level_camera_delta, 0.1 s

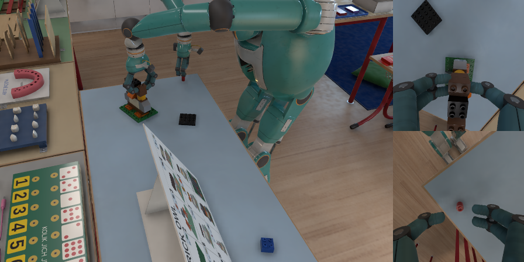R -35 763 1285, -1 100 0, -22 0 -98, 44, tips 0 -31 129, 12 30 130, -12 30 130. L -183 690 1025, 5 100 -2, -71 2 -70, 25, tips 0 23 127, 12 -20 131, -12 -20 131. Base. Camera 804, 2 65 76, 100 -3 0

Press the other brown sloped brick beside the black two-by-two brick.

R500501500500500500501t500500500i500501500m500501500 L501508499500500500485t500485494i500515493m500515493 B500500500
